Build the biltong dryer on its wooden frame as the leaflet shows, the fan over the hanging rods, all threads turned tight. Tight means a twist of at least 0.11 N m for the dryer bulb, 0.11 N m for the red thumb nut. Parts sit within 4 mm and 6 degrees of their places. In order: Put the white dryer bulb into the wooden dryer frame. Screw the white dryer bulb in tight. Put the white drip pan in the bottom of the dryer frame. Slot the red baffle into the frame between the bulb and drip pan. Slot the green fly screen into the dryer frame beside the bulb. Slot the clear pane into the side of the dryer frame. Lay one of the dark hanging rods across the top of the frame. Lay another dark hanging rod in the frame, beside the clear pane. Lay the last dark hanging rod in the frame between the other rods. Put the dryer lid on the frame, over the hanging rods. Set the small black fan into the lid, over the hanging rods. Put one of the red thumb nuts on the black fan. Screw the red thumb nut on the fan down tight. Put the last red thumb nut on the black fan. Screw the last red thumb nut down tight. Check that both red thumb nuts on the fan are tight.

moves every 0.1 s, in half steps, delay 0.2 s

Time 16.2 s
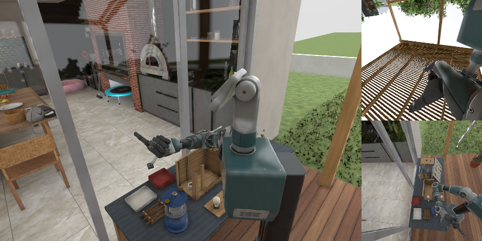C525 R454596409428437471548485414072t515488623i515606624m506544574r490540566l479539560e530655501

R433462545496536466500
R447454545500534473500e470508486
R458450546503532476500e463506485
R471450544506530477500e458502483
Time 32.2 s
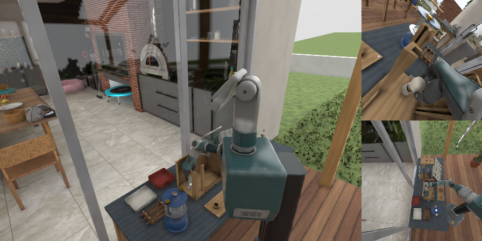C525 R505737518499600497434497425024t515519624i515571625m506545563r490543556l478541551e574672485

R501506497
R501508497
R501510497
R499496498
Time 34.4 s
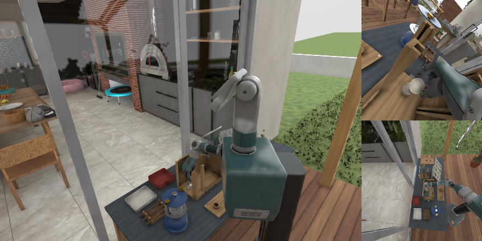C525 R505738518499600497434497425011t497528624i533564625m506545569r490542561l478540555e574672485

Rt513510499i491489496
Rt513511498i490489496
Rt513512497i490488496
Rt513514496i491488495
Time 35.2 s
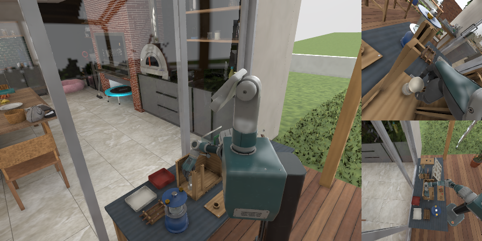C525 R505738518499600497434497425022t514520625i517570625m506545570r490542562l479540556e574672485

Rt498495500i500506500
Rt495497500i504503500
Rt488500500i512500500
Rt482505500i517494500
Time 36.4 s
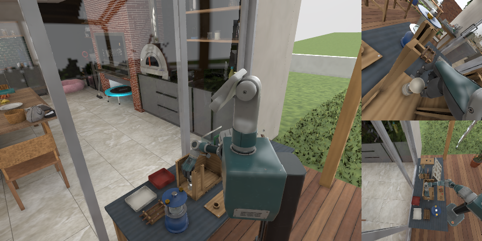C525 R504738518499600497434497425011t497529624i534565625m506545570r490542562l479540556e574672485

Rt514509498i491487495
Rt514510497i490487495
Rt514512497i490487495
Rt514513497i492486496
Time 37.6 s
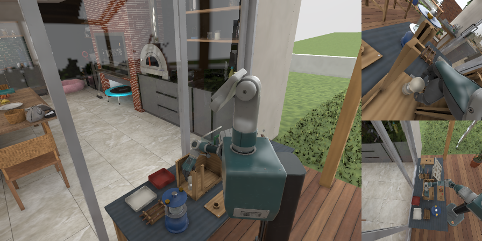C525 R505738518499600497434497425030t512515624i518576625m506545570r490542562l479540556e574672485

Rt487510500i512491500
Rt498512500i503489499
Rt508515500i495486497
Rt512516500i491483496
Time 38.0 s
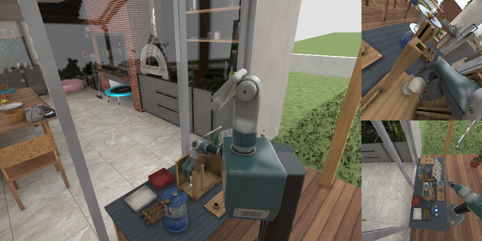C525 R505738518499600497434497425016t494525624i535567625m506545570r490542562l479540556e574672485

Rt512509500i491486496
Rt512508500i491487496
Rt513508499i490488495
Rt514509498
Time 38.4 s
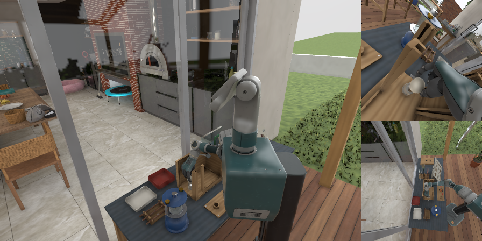C525 R505738518499600497434497425012t498528625i533566625m506545570r490542562l479540556e574672485

Rt514510497i490487495
Rt515511497i491487495
Rt514513497i491486496
Rt512515497i493485496
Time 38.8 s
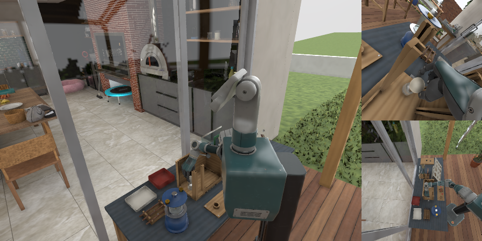C525 R504738518499600497434497425021t506522625i524570625m506545570r490542562l479540556e574672485

Rt510516496
Rt503498500i497501500
Rt501495500i500504500
Rt499495500i501504500
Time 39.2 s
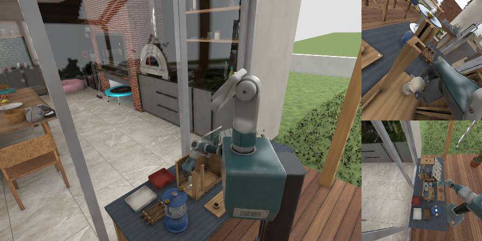C525 R505738518499600497434497425024t515520625i515572625m506545570r490542562l479540556e574672485

Rt495497500i506502500
Rt487501500i513499500
Rt481506500i517494500
Rt483509499i515492500
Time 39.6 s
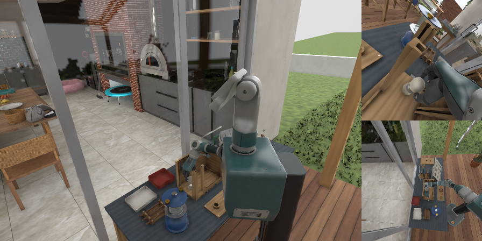C525 R505738518499600497434497425030t509515625i521575625m506545570r490542562l479540556e574672485

Rt493511499i506490499
Rt504514500i497487498
Rt511516500i492484496
Rt513510501i491486497
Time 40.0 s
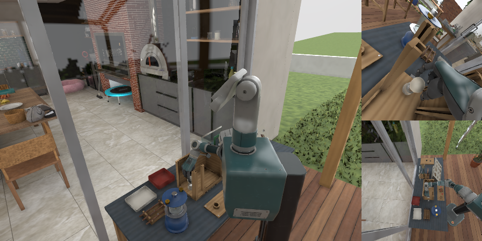C525 R505738518499600497434497425013t495527624i535566625m506545570r490542562l479540556e574672485

Rt513508500
Ri491488496
Rt513509498i491487495
Rt513510498i490487495
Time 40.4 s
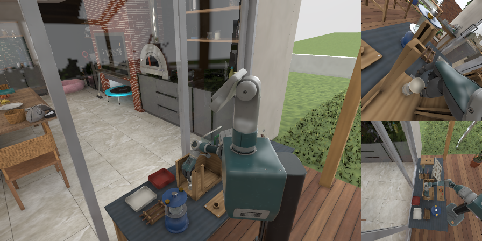C525 R504738518499600497434497425014t500527625i532567626m506545570r490542562l479540556e574672485

Rt514511497i490487495
Rt514512497i491486495
Rt513514496i493485495
Rt511515496i495485496
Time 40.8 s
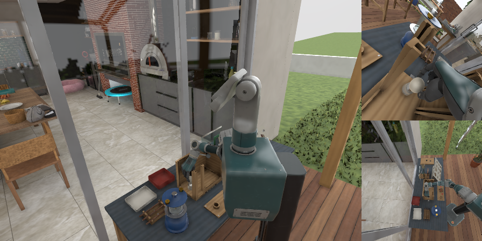C525 R504738518499600497434497425021t508521625i522570625m506545570r490542562l479540556e574672485

Rt504499500i496500500
Rt501497500i498503500
Rt500495500i500505500
Rt497497500i503503500
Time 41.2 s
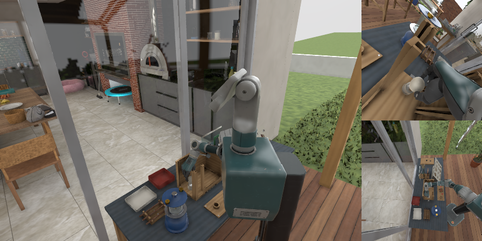C525 R505738518499600497434497425026t514518625i515573625m506545570r490542562l479540556e574672485

Rt490499500i510500500
R499500498t483504500i516495500
Rt482508499i517492499
Rt489510499i511491499
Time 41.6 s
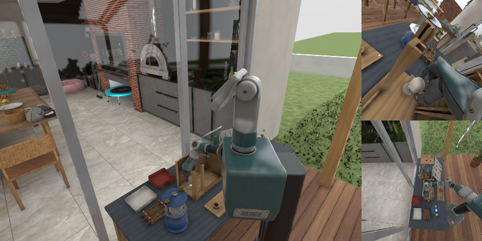C525 R505738518499600497434497425029t508515625i521575625m506545570r490542562l479540556e574672485

Rt500512500i501489499
Rt508515500i493486497
Rt511516499i490484496
Rt512508500i492487496
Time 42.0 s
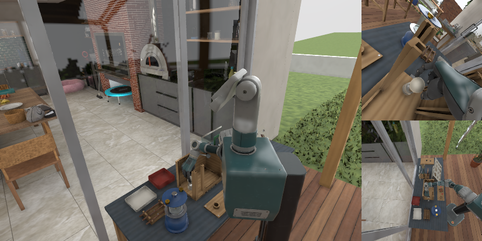C525 R504738518499600497434497425013t496527624i535566625m506545570r490542562l479540556e574672485

Rt513507500i492487496
Rt513507499i491488496
Rt513509499i490488496
Rt514510498i490488496
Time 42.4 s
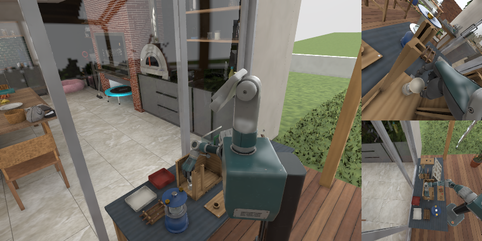C525 R504738518499600497434497425014t500527625i532566625m506545570r490542562l479540556e574672485

Rt514512497i491487495
Rt514513496i492486495
Rt512514496i494485495
Ri496485496
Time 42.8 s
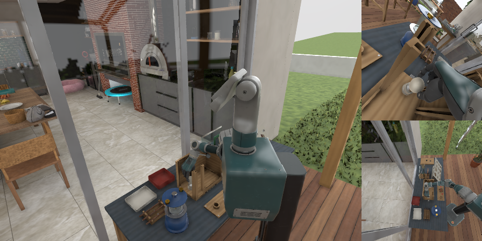C525 R504738518499600497434497425021t508521625i522570625m506545570r490542562l479540556e574672485

Rt502498500i497502500
Rt500495500i499505500
Rt498495500i501505500
Rt493498500i507502500
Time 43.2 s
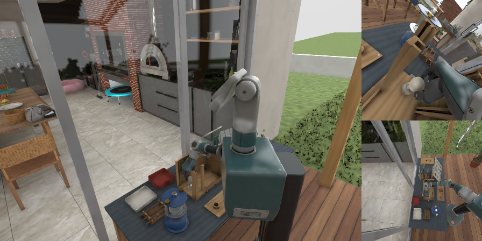C525 R505738518499600497434497425026t514518625i515573625m506545570r490542562l479540556e574672485

Rt485502500i514498500
Rt482507500i518493500
Rt486510500i514491500
Rt496511500i505490499
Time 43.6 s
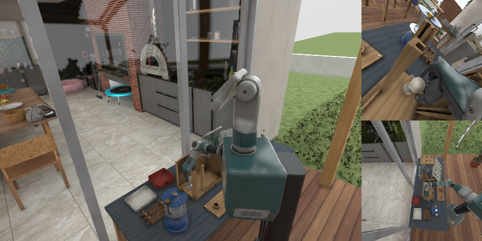C525 R505738518499600497434497425027t500517625i529573625m506545570r490542562l479540556e574672485

Rt506514500i496487498
Rt511516499i491484496
Rt512509500i491486497
Rt512508500
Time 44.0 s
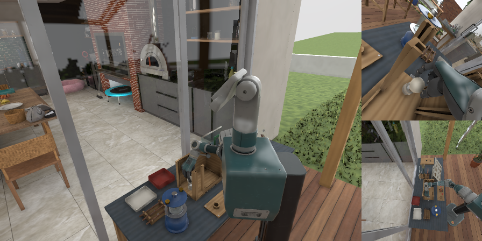C525 R504738518499600497434497425011t497529625i535565625m506545570r490542562l479540556e574672485

Rt513508500i491488496
Rt513509498i490488495
Rt513510498i489488495
Rt514511497i490487495
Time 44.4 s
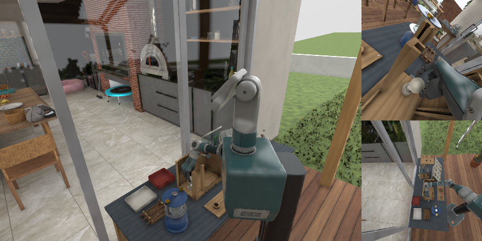C525 R504738518499600497434497425015t501526625i531567626m506545570r490542562l479540556e574672485

Rt513513497i491486496
Rt512514496i493485496
Rt510516496
Rt502499499i497501499
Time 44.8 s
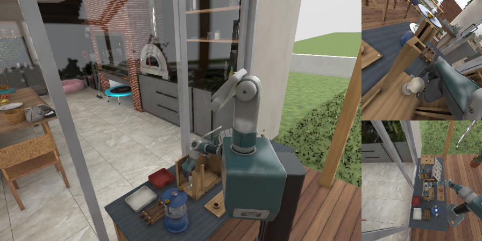C525 R504738518499600497434497425022t512520625i518571625m506545570r490542562l479540556e574672485

Rt500496500i499504500
Rt499495500i500505500
Rt495497500i504503500
R501500497t488500500i511500500
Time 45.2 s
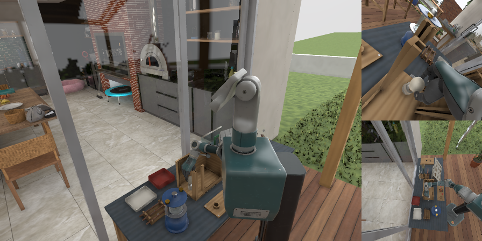C525 R505738518499600497434497425027t514517625i515573625m506545570r490542562l479540556e574672485

Rt483505500i517495500
Rt483509499i517492500
Rt491510500i509491500
Rt502513500i499488498
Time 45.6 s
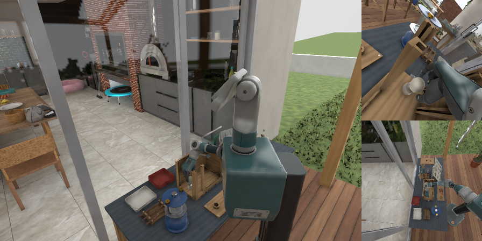C525 R505739518499600497434497425024t497519625i532571625m506545570r490542562l479540556e574672485

Rt510516500i492485497
Rt511515499i490484496
Rt512508500i491487496
Rt513508500
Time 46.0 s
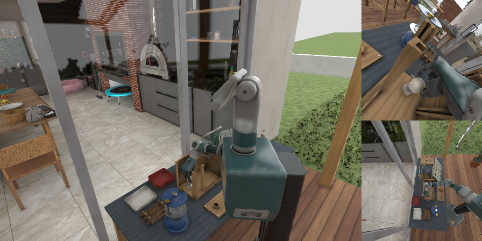C525 R505739518499600497434497425011t497529625i533565625m506545570r490542562l479540556e574672485

Rt514508499i492487496
Rt514510498i491487495
Rt514511497i490487495
Rt514512497i490487495
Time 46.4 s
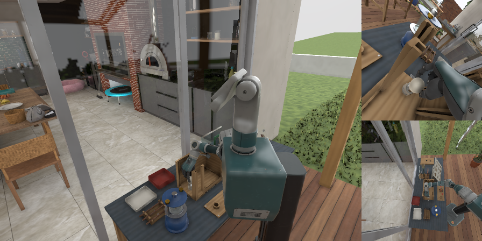C525 R504738518499600497434497425016t501525625i530567625m506545570r490542562l479540556e574672485

Rt513514497i492486496
Rt511515496i494485496
Rt509516496i497485496
Rt501497500i498503500
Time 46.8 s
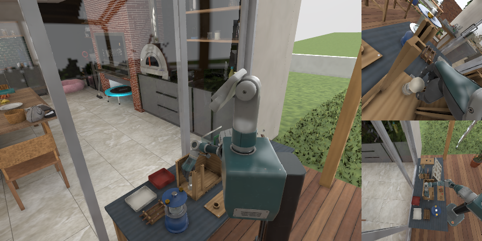C525 R504739518499600497434497425023t513520625i517571625m506545570r490542562l479540556e574672485

Rt499495500i500505500
Rt497495500i503505500
Rt491498500i509502500
Rt484503500i515497500
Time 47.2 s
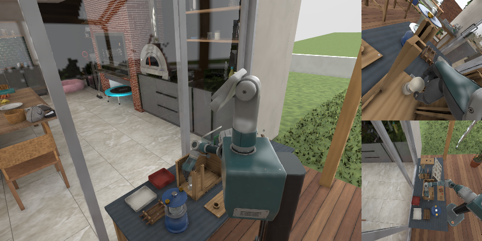C525 R505739518499600497434497425028t514517625i515574625m506545570r490542562l479540556e574672485

Rt481508500i517492500
Rt487510499i512491500
Rt498512500i503489499
Rt508515500i495486497
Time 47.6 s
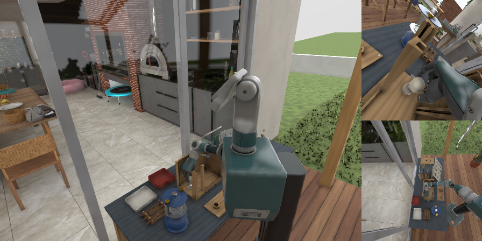C525 R505739518499600497434497425021t494521625i534569625m506545570r490542562l479540556e574672485

Rt512516500i491484496
Rt512509500i491487496
Rt513508500
Rt513508499i490488496
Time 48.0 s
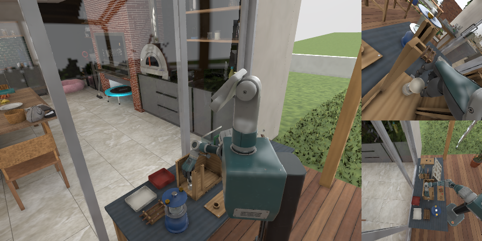C525 R504739518499600497434497425011t497529625i534565625m506545570r490542562l479540556e574672485

R502500499t513509498i490488495
Rt514510497i490487495
Rt514512497i491487495
Rt513513497i492486496
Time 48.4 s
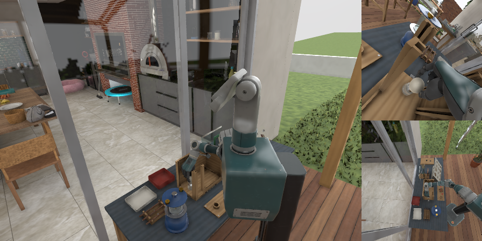C525 R504739518499600497434497425018t503524625i528569625m506545570r490542562l479540556e574672485

Rt512515497i494485496
Rt510516496i496485496
Rt502498499i497501500
Rt500495499i499504500
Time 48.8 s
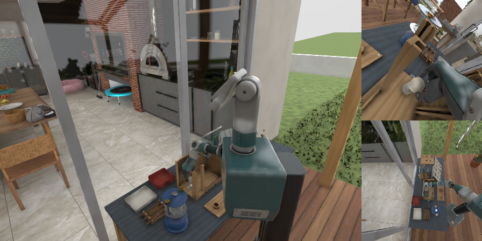C525 R504739518499600497434497425023t514520625i516571625m506545570r490542562l479540556e574672485

Rt499495500i501505500
Rt494497500i506503500
Rt487501500i513499500
Rt481507500i517494500
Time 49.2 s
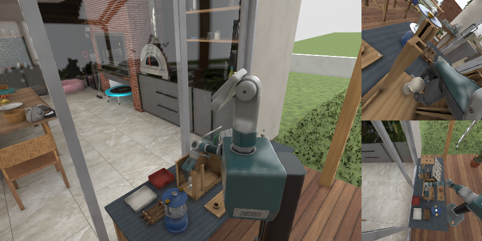C525 R505739518499600497434497425030t513515625i517575625m506545570r490542562l479540556e574672485

Rt484509500i515492500
Rt493511500i506490499
Rt504514500i497487498
Rt511516500i492484497
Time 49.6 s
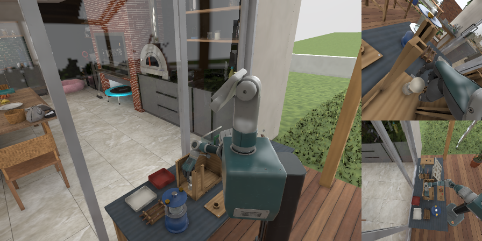C525 R505739518499600497434497425019t494523624i535568625m506545570r490542562l479540556e574672485

Rt513510500i491486496
Rt512508500
Rt512507500i491488496
Rt513508499i491488496
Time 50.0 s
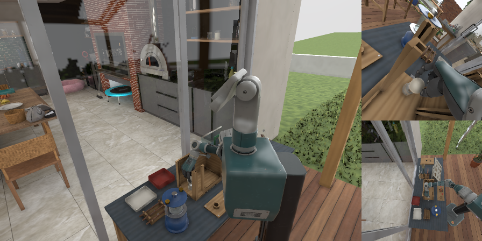C525 R504739518499600497434497425012t499528625i533566625m506545570r490542562l479540556e574672485

Rt514509498i490488495
Rt514510497i490487495
Rt514512496i491486495
Rt513514497i493486496
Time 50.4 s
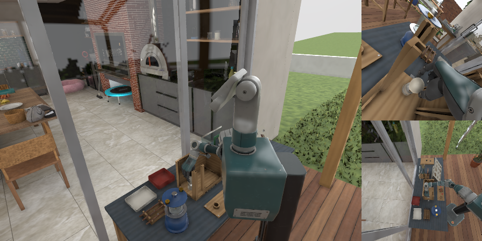C525 R504739518499600497434497425018t504523625i526569625m506545570r490542562l479540556e574672485

Rt511515496i495485496
Rt503499500i496501500
Rt501497500i498504500
Rt500495500i500505500
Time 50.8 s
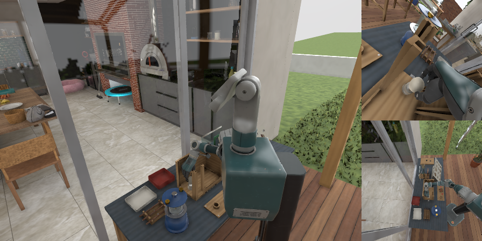C525 R504739518499600497434497425023t515520625i515571625m506545570r490542562l479540556e574672485

Rt497496500i503503500
R501500497t490499500i510500500
Rt483504500i516496500
Rt482509499i517492499
